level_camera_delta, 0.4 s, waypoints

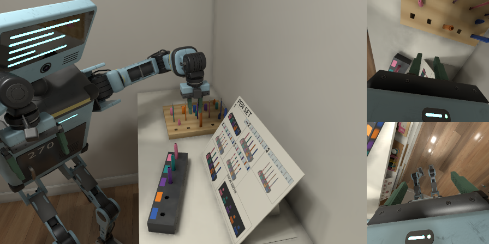R -386 424 487, 0 100 0, -62 0 -79, 110. L 29 520 894, 0 100 0, 98 0 21, 30. Base. Camera 1489, -2 54 84, 100 4 0

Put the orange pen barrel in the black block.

R500500500 L527506578501505500500 B500500500
